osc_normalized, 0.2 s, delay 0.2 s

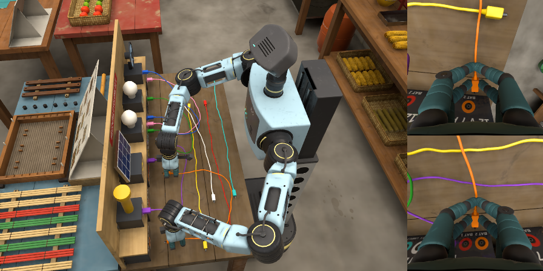R 435 56 51, -1 0 -100, 8 100 0, 0, tips 19 -2 130, 19 7 132, -19 11 130, -19 -11 131. L 431 345 53, 0 -1 -100, -12 99 -1, 0, tips 19 4 129, 19 -5 130, -19 -11 131, -19 12 131. Base. Camera 372 789 1229, -6 -61 -79, -100 10 0

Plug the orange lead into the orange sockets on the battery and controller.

[0.004, 0.001, -0.001, 0.000, 0.000, 0.000, 1.00, 0.000, 0.000, 0.000, 0.000, 0.000, 0.000, 0.000, 0.000, 0.000, 0.000, 0.000, 0.000, 0.000, 0.000, 0.000, 0.000, 0.000, 0.000, 1.00, 0.000, 0.000, 0.000, 0.000, 0.000, 0.000, 0.000, 0.000, 0.000, 0.000, 0.000, 0.000, 0.000, 0.000, 0.000]
